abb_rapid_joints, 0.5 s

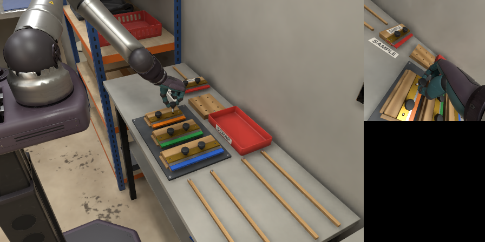R joints -67 73 -54 125 147 39 -91, 467 102 929, 0 0 -100, 100 0 0, 12, tips 15 28 124, 15 63 125, 7 45 62, -10 42 56, -22 42 51. Torso joints 837. Base. Camera 76 -731 1552, 36 71 -61, 89 -46 0
MoveAbsJ [-66.7,73.1,-54.3,124.6,146.5,39.4,-91.4], vmax, fine, tool0;
g_MoveTo 11.6;
Set_thumb [15.3,27.6,123.6];
Set_index [15.2,63.1,124.8];
Set_middle [6.9,45.3,62.4];
Set_ring [-10.3,42.2,56.1];
Set_little [-22.0,41.9,50.5];
Set_torso [837.5];
Set_base [0.0,0.0,0.0];

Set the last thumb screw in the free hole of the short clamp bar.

MoveAbsJ [-66.4,75.5,-53.2,123.7,148.9,40.2,-92.0], vmax, fine, tool0;
g_MoveTo 0.0;
Set_thumb [16.2,38.2,121.0];
Set_index [17.1,53.8,122.0];
Set_ring [-10.5,42.4,56.0];
Set_little [-21.6,41.9,50.4];
